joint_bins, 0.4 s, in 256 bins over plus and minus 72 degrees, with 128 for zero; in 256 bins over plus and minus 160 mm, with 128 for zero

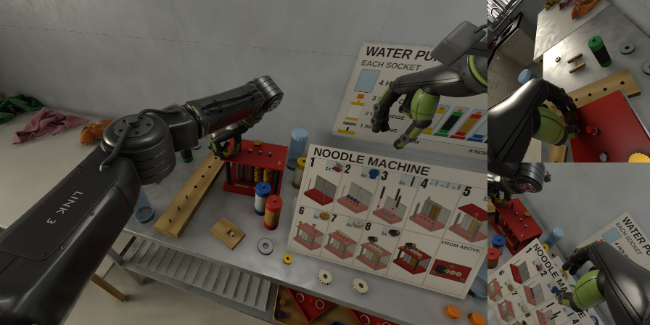R joints 128 68 -95 119 93 -82 42, 423 -261 1181, 0 0 -100, 98 18 0, 34, tips 15 22 125, 24 72 126, 7 71 125, -10 40 66, -22 39 59. L joints 92 -6 -94 42 67 -112 128, 589 59 988, 0 -1 -100, -8 -100 1, 20, tips 15 -29 125, 24 -64 126, 6 -64 126, -10 -40 66, -21 -39 60. Torso joints 429. Base. Head 1 43. Camera 106 -1 1403, 73 2 -69, 2 -100 0

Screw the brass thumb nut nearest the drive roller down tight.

128 128 128 128 128 128 128 91 128 128 128 128 128 128 128 128 128 128 128 128 128 128 128 132 149 123 172 123 147 106 10 129 120 125 127 131 127 128 130 126 128 128 126 128 128 126 129 128 128 128 128 128
